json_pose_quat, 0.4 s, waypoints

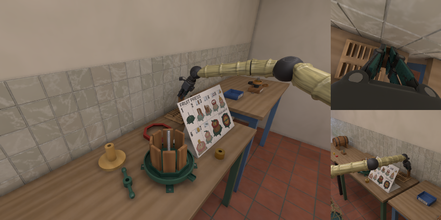R 1089 -360 138, 51 9 -86, 18 -98 0, 11. Base. Camera 301 409 575, 71 -54 -45, -62 -78 -2
{"arm": {"position": [1.089, -0.360, 0.138], "rotation": [0.022, -0.960, -0.087, -0.265], "gripper": 0.011}, "base": [0.000, 0.000, 0.000]}

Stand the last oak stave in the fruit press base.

{"arm": {"position": [1.023, -0.316, 0.259], "rotation": [0.008, -0.963, -0.031, -0.266], "gripper": 0.000}}
